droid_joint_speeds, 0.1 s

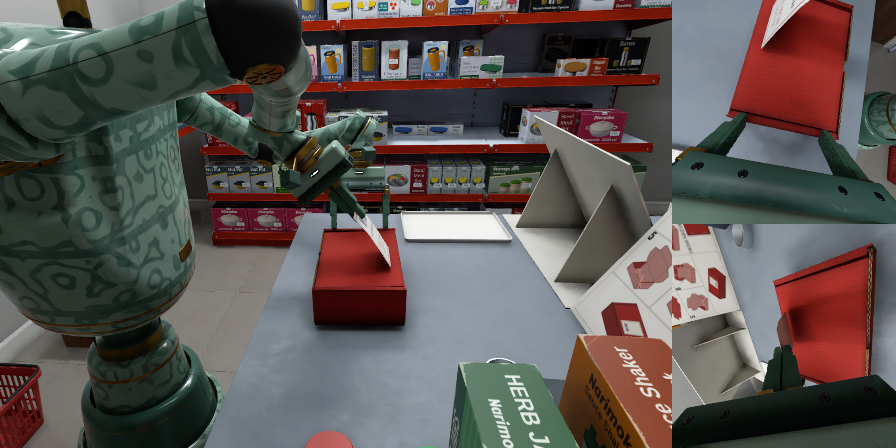R joints 114 9 -116 116 -150 94 2, 472 -18 1019, 64 -5 -77, -76 6 -64, 0. L joints 49 32 -41 95 111 -108 -17, 486 126 933, -4 -51 -86, -100 7 0, 100. Torso joints 348. Base. Camera 428 -683 1301, 1 91 -41, 100 -2 -3

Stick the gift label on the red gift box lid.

[-0.14, -0.09, -0.13, 0.09, -0.22, 0.06, 0.23, 1.00, 0.00, 0.00, 0.00, -0.01, 0.00, 0.00, 0.00, 0.09, 0.000, 0.000, 0.000, 0.00]
